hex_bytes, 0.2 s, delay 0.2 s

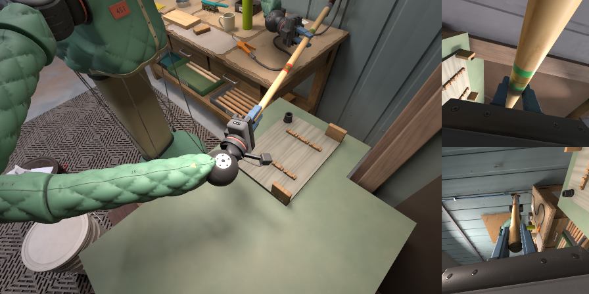R 64 450 452, 51 1 86, 12 99 -9, 20. L 298 457 838, 49 0 -87, 0 -100 0, 25. Camera 752, -7 80 60, 100 9 0

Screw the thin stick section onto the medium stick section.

8078077FF8057F7D4CFF5800800800800800800FF9
